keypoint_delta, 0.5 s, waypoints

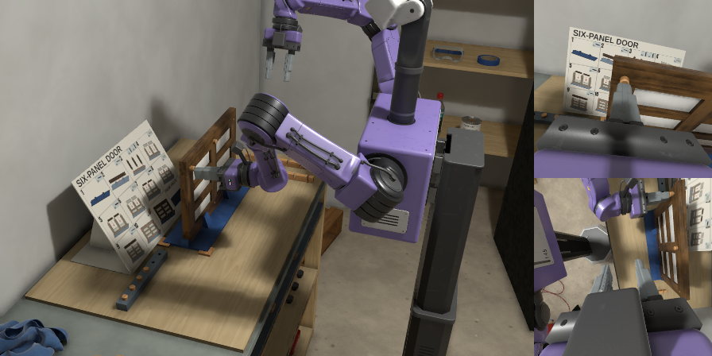R 46 579 1590, -10 94 -32, -96 0 29, 40. L -161 820 1466, -94 17 29, 29 0 96, 0. Base. Camera 1924, 1 49 87, 100 -3 0

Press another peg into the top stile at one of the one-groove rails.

R500500500 L481500506499500501499500501
